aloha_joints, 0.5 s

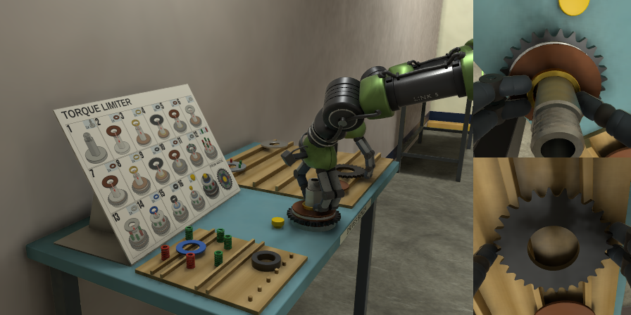R joints -33 -28 103 -32 -46 -127, 302 -127 31, 0 0 -100, -100 6 0, 107, tips 0 -63 145, 12 62 147, -12 62 146. L joints 1 -33 106 36 -45 121, 283 178 38, 2 -1 -100, 79 -62 2, 34, tips 0 26 130, 12 -25 131, -12 -26 131. Torso joints 838. Base. Camera 14 1018 392, 46 -85 -28, -88 -47 0
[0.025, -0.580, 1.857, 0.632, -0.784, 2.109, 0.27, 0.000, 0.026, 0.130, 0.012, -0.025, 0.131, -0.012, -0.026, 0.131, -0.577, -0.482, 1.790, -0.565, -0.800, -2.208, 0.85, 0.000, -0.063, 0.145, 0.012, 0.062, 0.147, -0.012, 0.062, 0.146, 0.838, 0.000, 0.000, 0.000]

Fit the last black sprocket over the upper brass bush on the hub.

[0.036, -0.582, 1.874, 0.633, -0.807, 2.099, 0.34, 0.000, 0.030, 0.130, 0.012, -0.030, 0.131, -0.012, -0.030, 0.131, -0.575, -0.481, 1.790, -0.564, -0.799, -2.210, 0.70, 0.000, -0.043, 0.147, 0.012, 0.047, 0.149, -0.012, 0.045, 0.148, 0.838, 0.000, 0.000, 0.000]
